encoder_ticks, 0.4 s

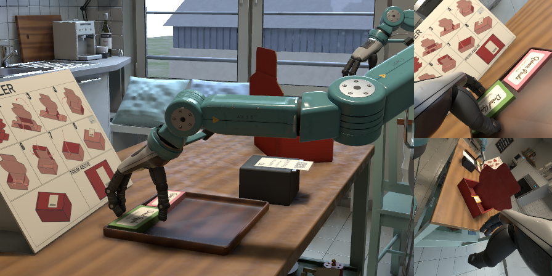R joints 94 105 -80 121 112 -61 -46, 371 -414 1025, 14 -10 -99, 57 82 0, 55, tips 15 12 125, 21 81 126, 4 82 125. L joints 50 63 -31 59 76 -55 -16, 558 585 884, 0 0 -100, -100 -3 0, 72, tips 15 -2 124, 21 -91 125, 5 -88 126. Torso joints 287. Base. Camera -14 1496 1253, 42 -88 -21, -90 -43 0
3117,3240,1142,3422,3324,1355,1524,55,15,12,125,21,81,126,4,82,125,2614,2759,1691,2717,2907,1427,1863,72,15,-2,124,21,-91,125,5,-88,126,287,0,0,2048

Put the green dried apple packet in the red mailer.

3117,3240,1142,3422,3324,1355,1524,55,15,12,125,21,82,126,4,82,125,2599,2769,1694,2733,2912,1432,1871,73,15,-2,124,21,-91,125,5,-91,126,287,0,0,2048
